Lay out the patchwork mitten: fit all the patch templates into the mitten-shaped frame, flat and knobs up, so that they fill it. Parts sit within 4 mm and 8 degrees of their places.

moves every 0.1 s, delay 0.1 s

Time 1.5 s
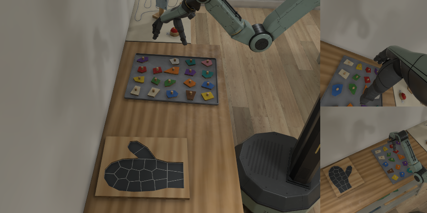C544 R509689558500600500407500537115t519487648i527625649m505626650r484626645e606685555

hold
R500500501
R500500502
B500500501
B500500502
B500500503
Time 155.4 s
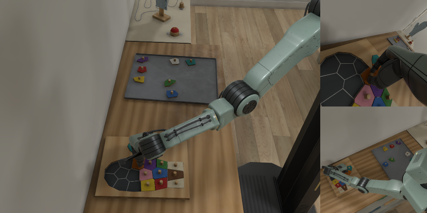C544 R478749438500600502470498595005t520538649i522572650m508552586r487549576e566679451

R500496500t500495500i499505500m500500501r500500501
R500492501t500497500m500500502r500500502
R502488504500501500500t500499500m500500503r500500503
R504485509
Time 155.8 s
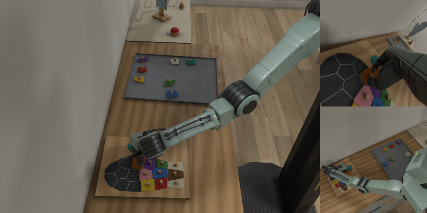C544 R478747438500600502469498595012t519533649i521576650m508552587r487549577e566679451

R508486520500502500500
R512489533500504500500i499500500m499500501r500500501
R516495546500505500500
R519499554500506500500
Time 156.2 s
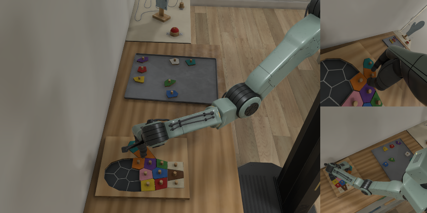C544 R482741447500600502473498596012t520534649i521578650m508552589r487549579e571687457

R520501558501507499500
R520501558501507499500
R521501558501507500500
R521501558501507500500
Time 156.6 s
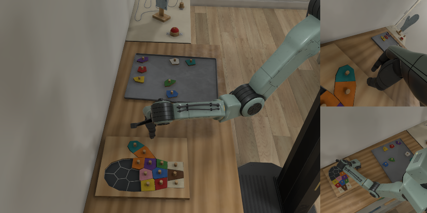C544 R491741471500600501482499598011t520534649i520578650m508552589r487549580e580699469

R521501558501507499500
R520501558501506499500
R520500557501506500500
R521500557501507500500
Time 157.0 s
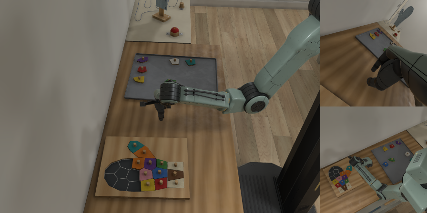C544 R500741496500600501492499600011t520534649i520578650m508552589r487549580e589706481

R521501557501507500500
R520501557501507500500
R520500557501507499500
R520500557501507499500
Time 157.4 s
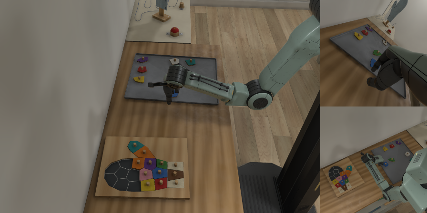C544 R510741521500600501502499600011t520534649i520578650m508552589r487549580e596709490

R520500557501506500500
R521500557501506500500
R521500556501507500500
R520500556501507500500
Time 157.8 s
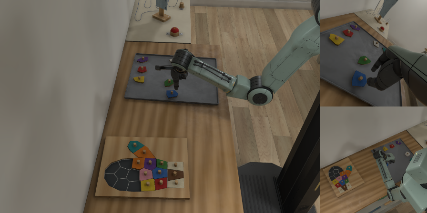C544 R520741547501600501512499599011t520534649i520578650m508552589r487549580e600711497

R519500557501506500500
R519500558502506500500
R520500557502507500500
R520500556501507500500
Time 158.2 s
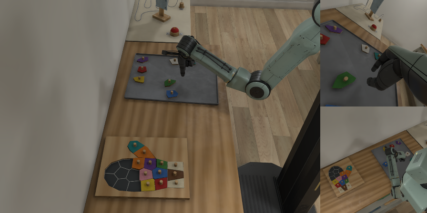C544 R529741572501600501522499598011t520534649i520578650m508552589r487549580e601710506

R518500553501506500500
R517501549501505500500
R514502541501505500500
R510503531501504500500
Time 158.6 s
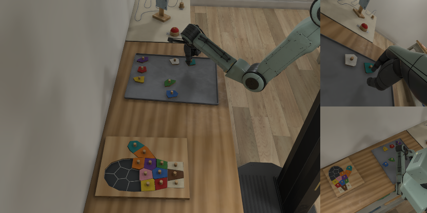C544 R538741595501600501531499595011t520534649i520578650m508552589r487549580e600707515

R506504519
R503504509501501500500
R501502503
R500501501
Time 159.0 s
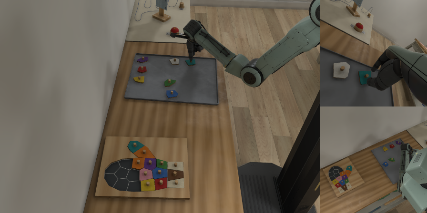C544 R542743605501600501534498594011t520534649i520578650m508552589r487549580e599706520

hold
hold
hold
R498506500t500504500i501495500
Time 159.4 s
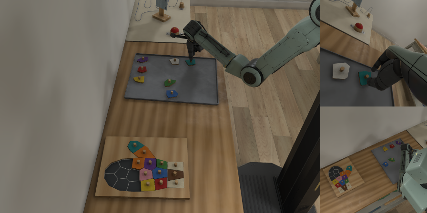C544 R542743605501600502535498594011t520534649i520578650m508552589r487549580e599706520

R497511500501500501500t500505500i501494500
R498512500t500505500i501494500
R499512500t500504500i501494500
R500509500t500504500i500496500
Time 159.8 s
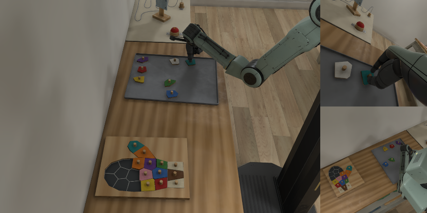C544 R541748605500600503535497594004t520539649i522572651m507552589r487549580e600706519

R500506500t500504500
Rt500502499i500497499m500500499r500500499
Rt500501499m501500498r500500498
Rm501500497r500500497
hold
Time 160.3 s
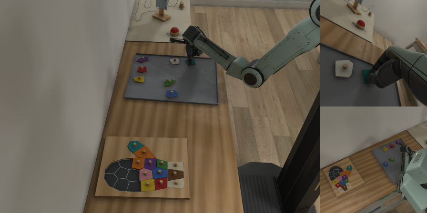C544 R541750605500600503535497594001t520541648i522569650m508552588r487549578e600706519

Rm500500498
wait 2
R500496500
R500491499
R499485497500498500500
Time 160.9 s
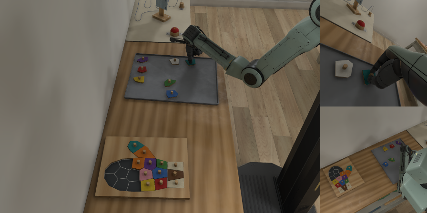C544 R541750605500600503535497594001t520540648i522569650m508552586r487549577e600706519

R497482492500496499500
R493484479500492499500
R489488466500486500500
R485494455500480500500
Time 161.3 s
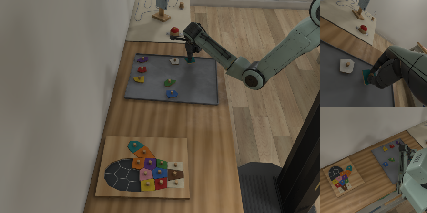C544 R539742599500600503525497597001t520540648i522569650m508552586r487549577e600707517

R483498447500477500500
R482500443499476500500
R481500443499475500500
R481501443499475500500
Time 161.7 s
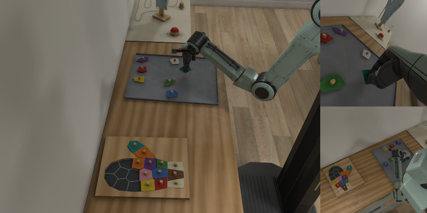C544 R532741578500600503495497600001t520540648i522569650m508552586r487549577e608712505

R481501443499475500500
R481501443499475500500
R481500443499475500500
R481500442498475501500
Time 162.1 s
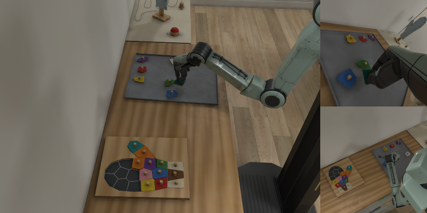C544 R522741550500600503454497589001t520540648i522569650m508552586r487549577e615715497

R481501442498475501500
R482501443499475500500
R481500443499475500500
R480500443498475500500
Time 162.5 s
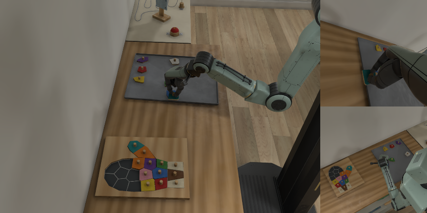C544 R515741528499600503427497569001t520540648i522569650m508552586r487549577e619716493

R480501443498475500500
R481500442499475501500
R481500442499475501500
R481500443498475500500
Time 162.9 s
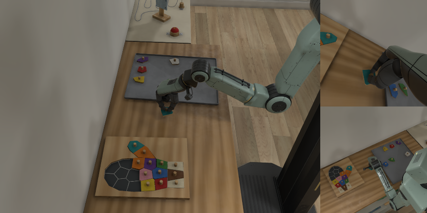C544 R505741499498600502405497532001t520540648i522569650m508552586r487549577e617715491

R481500443498475500500
R480500443499475500500
R480500442499475500500
R480500442498475500500
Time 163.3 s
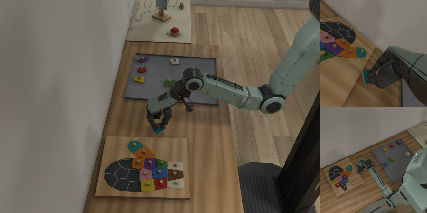C544 R496741474498600501400499494001t520540648i522569650m508552586r487549577e609714488

R481500443498475500500
R481500443499475501500
R480500443499476501500
R480500442498476500500
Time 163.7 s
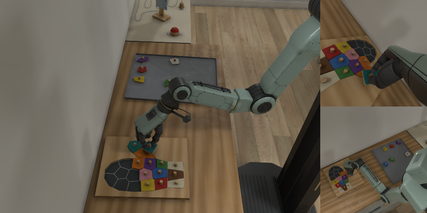C544 R487742449498600500410499457001t520540648i522569650m508552586r487549577e596709483

R481499443498475500500
R482500446499476500500
R483501451499479501500
R486504460498483501500
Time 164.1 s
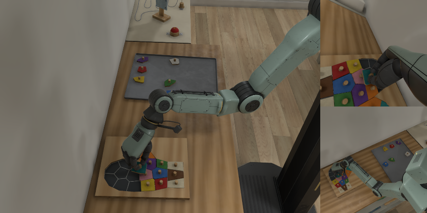C544 R479742425499600500431499428001t520540648i522569650m508552586r487549577e580700475

R489506470498487500500
R493507481499492500500
R496507490499496501500
R499506496
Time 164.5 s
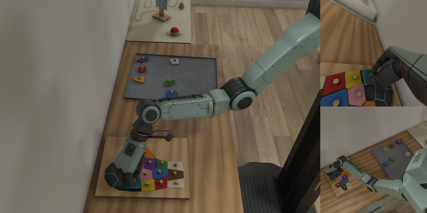C544 R475745413500600499444499417001t520540648i522569650m508552586r487549577e570690469

R499504499
hold
hold
hold
hold
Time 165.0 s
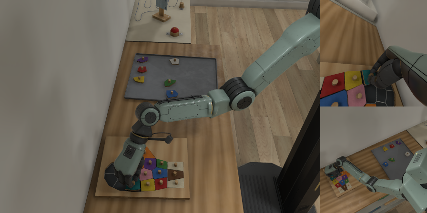C544 R474746412499600498445498417001t520540648i522569650m508552586r487549577e569690468

R499500500501500499500
R498500500501501499500
R499501500
R500502500
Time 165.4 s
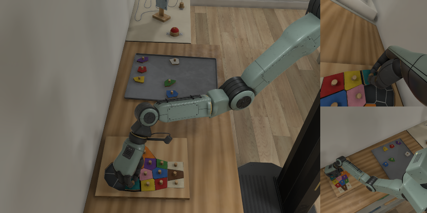C544 R474747412500600499444499417001t520540648i522569650m508552586r487549577e568689468

R500503500
R500504500
R501504500
R502503500
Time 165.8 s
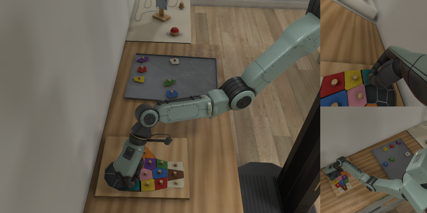C544 R474748412500600499444499417001t520540648i522569650m508552586r487549577e568689468

R503502499
R503501499r500500499
R502501499t500501500i500499500r500500499
R501501500t500499500i500501500r500500501
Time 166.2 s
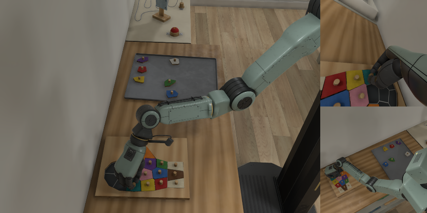C544 R475749412500600499444499417001t520540648i522569650m508552586r487549576e569690468

Rr500500501
Rt500499500i500502500
Rt500498500
Rt500497500i499503500
Ri499504500
hold
R500500500501500500500t500498500i499504500
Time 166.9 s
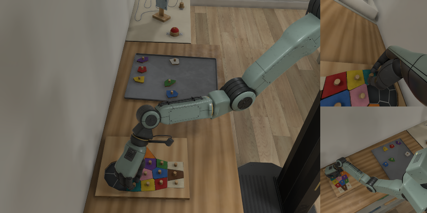C544 R475749412500600499444499417005t519537648i521571650m508552586r487549577e569690468

R500496500t500495500i499508500m500500501r500500501
R500492500i499509500m500500503r500500502
R501487503500501500500t500498500i499504500
R502484508500502500500t500501500i500499500m500500502r500500502
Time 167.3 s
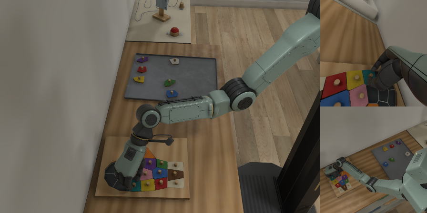C544 R475747412500600500444499417013t519533648i520578650m508552587r487549578e569690468

R506485520500505500500i500498500m500500501
R509489533500509500500
R512494546500512500500
R514498553500514500500
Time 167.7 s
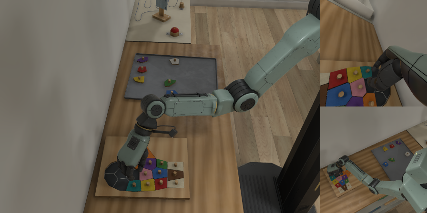C544 R477742418499600500439499421012t519534648i520578650m508552589r487549580e575695472

R516500557500515499500
R516501557500515499500
R515501558500516500500
R516501558501516499500
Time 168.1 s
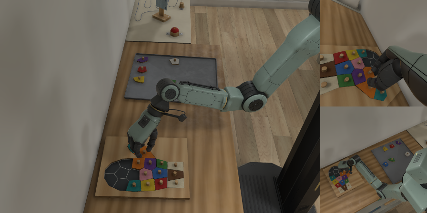C544 R485740445498600499422498438012t519534648i520578650m508552589r487549580e588705482

R516500558501515499500
R515500557501515500500
R515501557501516500500
R516501557501516499500
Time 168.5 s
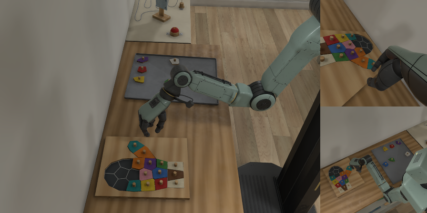C544 R492740470498600499409498458012t519534648i520578650m508552589r487549580e600711489

R516500558501516499500
R516500558501515500500
R516501558501515500500
R515500558501516500500
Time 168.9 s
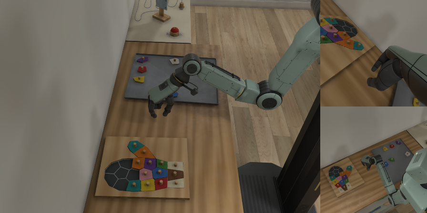C544 R500740495498600499402497481012t519534648i520578650m508552589r487549580e609714494

R515500557501516500500
R515500557501516499500
R515501554501515499500
R514502550501513500500
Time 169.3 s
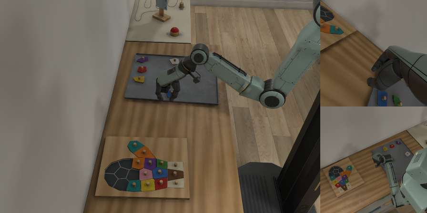C544 R507740520497600500400497505012t519534648i520578650m508552589r487549580e614715497

R511503541501511500500
R508503531501509500500
R505504520501506500500
R503504511
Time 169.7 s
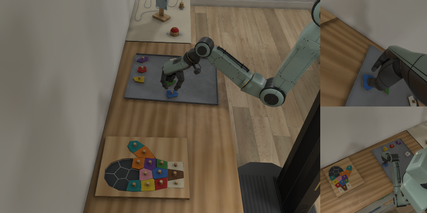C544 R512741538497600500402497522012t519534648i520578650m508552589r487549580e616715499

R501503505501501499500
R500502501
hold
hold
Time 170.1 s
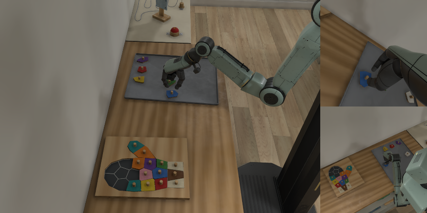C544 R513742541498600501403498524012t519534648i520578650m508552589r487549580e616715500

hold
R500506500500500501500t500502500i500497500
R500512500t500506500i501493500
R501515500t500509500
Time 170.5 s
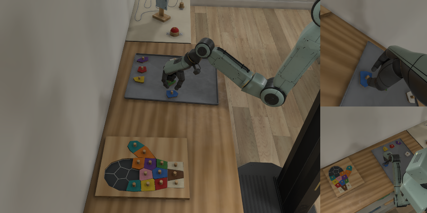C544 R513744541497600501403497524010t519535648i521577650m508552589r487549580e617715499

R500514500t500503500
R500511500t500503500i500496500
R500507500t500499500i500499500
Rt500501500i500499500m500500499r500500499
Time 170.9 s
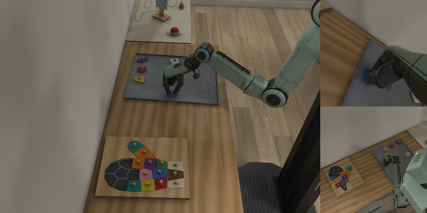C544 R513750541497600501403497524001t519541648i521571650m508552589r487549580e618715499

R500501500t500502499i500498499m500500498r500500497
Rm500500497
hold
Rr500500499
hold
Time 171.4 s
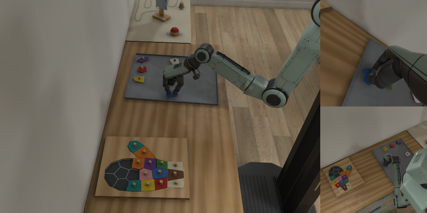C544 R513750541497600501403497524001t519541648i521570650m508552586r487549577e619715499

R500499500m500500499r500500499
R500496500
R500491500
R499485497500499500500
R497482492499498500500
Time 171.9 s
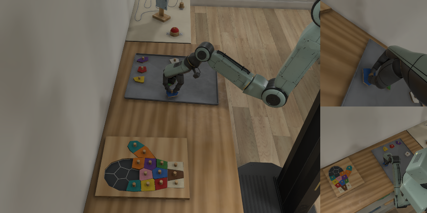C544 R513747541497600501403497524001t519541648i521570650m508552585r487549576e618715499

R492484480499495500500
R488487468500492500500
R483493457500489500500
R480497449500487500500
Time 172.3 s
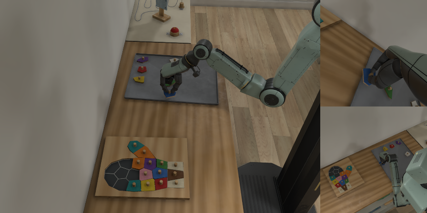C544 R509741530497600501401497515001t519541648i521570650m508552585r487549576e616715499

R479500445500487500500
R479500444499486500500
R479500444499486500500
R479500445499486500500
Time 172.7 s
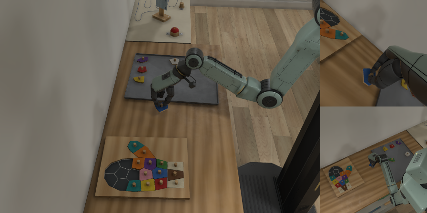C544 R499741506497600500400497494001t519541648i521570650m508552585r487549576e610714496

R479499445499486500500
R479499445499486501500
R479500444499486501500
R479500444499486500500
